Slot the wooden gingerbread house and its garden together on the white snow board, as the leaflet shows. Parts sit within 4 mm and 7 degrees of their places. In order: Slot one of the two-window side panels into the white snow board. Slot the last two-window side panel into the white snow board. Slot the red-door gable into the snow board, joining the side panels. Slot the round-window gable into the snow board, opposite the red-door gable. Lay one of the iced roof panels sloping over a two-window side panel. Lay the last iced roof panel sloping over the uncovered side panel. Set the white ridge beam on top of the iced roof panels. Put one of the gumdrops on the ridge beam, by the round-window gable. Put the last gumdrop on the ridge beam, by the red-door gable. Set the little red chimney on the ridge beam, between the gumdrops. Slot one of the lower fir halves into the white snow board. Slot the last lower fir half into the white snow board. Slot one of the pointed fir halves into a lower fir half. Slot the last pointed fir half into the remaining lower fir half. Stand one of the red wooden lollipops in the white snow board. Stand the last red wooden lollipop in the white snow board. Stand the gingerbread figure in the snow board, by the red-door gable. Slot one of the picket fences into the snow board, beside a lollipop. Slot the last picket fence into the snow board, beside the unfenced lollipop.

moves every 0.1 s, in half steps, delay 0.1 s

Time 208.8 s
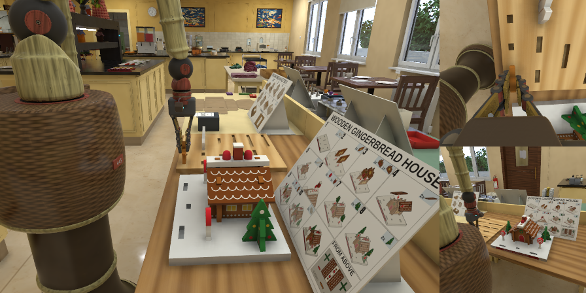C520 R468591493501600500600499505011e442421479

hold
hold
R497496497
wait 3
R498462498
R498430492
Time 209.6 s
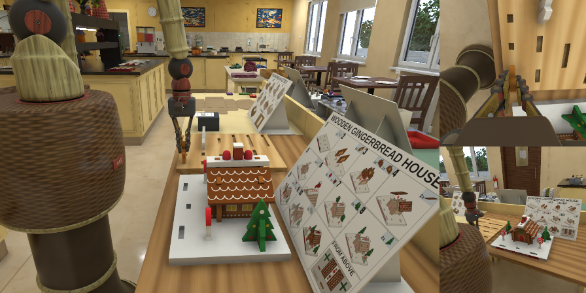C520 R467590493501600500600499505011e440418478

R504418464
R507430433
R514452409500500500500
R517476396
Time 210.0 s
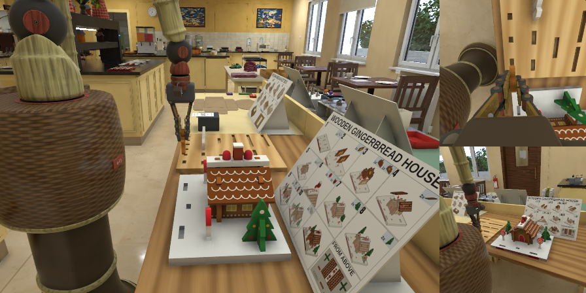C520 R469574483502600501600498505011e432407465

R516490390498498500500
R516490390
R514488390
R514488390
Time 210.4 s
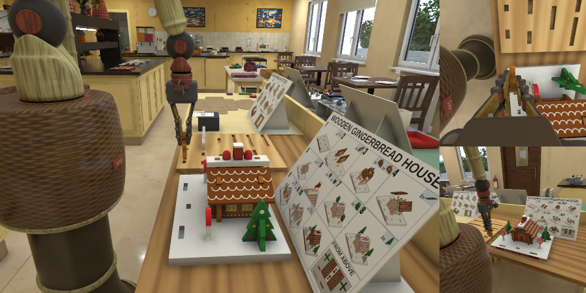C520 R473572460501600502600499506011e433406451

R514488388
R516490388496498499500
R518490389
R517494392498498500500
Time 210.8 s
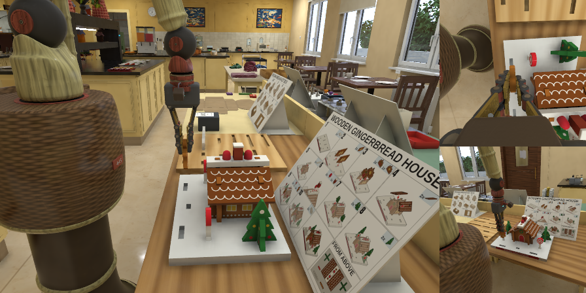C520 R476570436502600501600498507011e434405438

R513516405
R510542424
R504558456
R500560482
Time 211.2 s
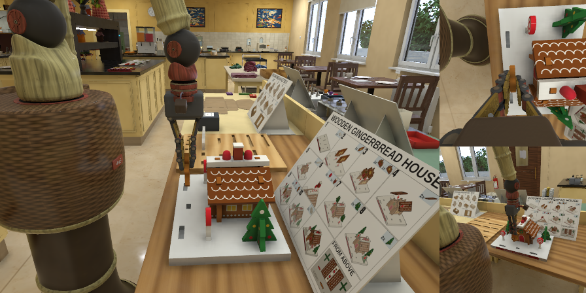C520 R479576417501600502600499508011e440412428

R499544496
R498524500
hold
hold
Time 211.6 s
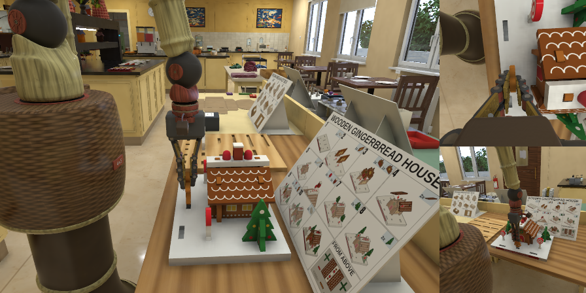C520 R480585416501600500600499508011e445417427

hold
hold
hold
hold
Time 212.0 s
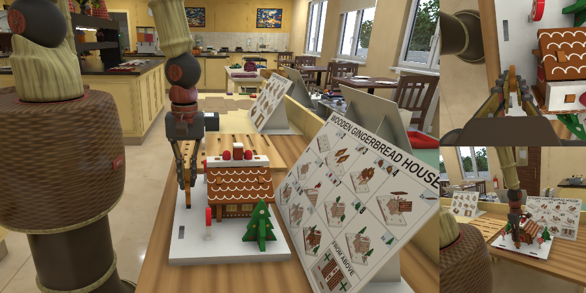C520 R480585416501600500600499508011e445417427

R498498500
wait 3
R498502498
R498508498498500500500
R498510498
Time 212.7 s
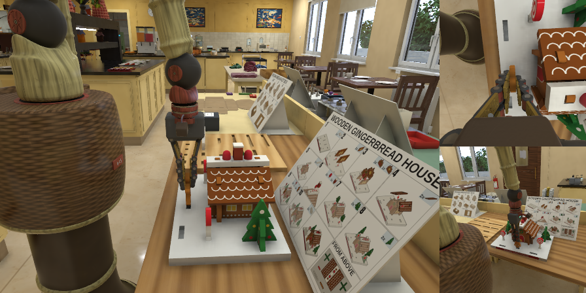C520 R480586416501600500600499508011e446418426

R498510500
R498514500
R498516500
R498510498
